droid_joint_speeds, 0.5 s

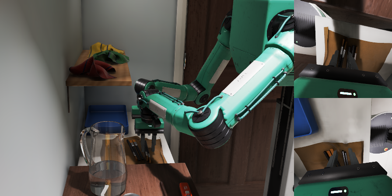R joints 19 18 -34 101 26 -106 -53, 505 -152 44, 0 0 -100, -100 0 0, 36. L joints 49 18 -80 93 50 -88 -17, 504 8 44, 2 0 -100, 100 1 2, 30. Torso joints 727. Base. Camera 640 1175 618, -10 -95 -30, -99 10 2

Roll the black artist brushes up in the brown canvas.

[0.00, 0.01, 0.01, 0.00, 0.01, 0.00, -0.01, 0.67, 0.01, -0.02, 0.01, -0.04, 0.04, -0.02, -0.03, 0.73, 0.000, 0.000, 0.000, 0.000]
